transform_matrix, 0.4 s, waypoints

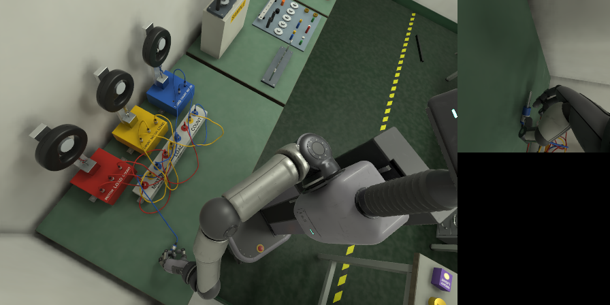R 494 -114 15, -19 -64 -74, 95 -32 3, 13, tips 14 22 90, 14 57 91, 5 37 61, -8 34 55. Base. Camera 428 -128 891, -31 -24 -92, -86 48 17
matrix: 0.250 0.949 -0.194 0.494 0.697 -0.315 -0.644 -0.114 -0.672 0.026 -0.740 0.015; gripper: 0.013; thumb: 0.014 0.022 0.090; index: 0.014 0.057 0.091; middle: 0.005 0.037 0.061; ring: -0.008 0.034 0.055
base: 0.000 0.000 0.000

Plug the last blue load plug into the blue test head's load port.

matrix: 0.440 0.892 -0.107 0.487 0.805 -0.444 -0.394 -0.119 -0.399 0.087 -0.913 0.029; gripper: 0.014; thumb: 0.014 0.021 0.090; index: 0.014 0.058 0.091; middle: 0.005 0.037 0.062
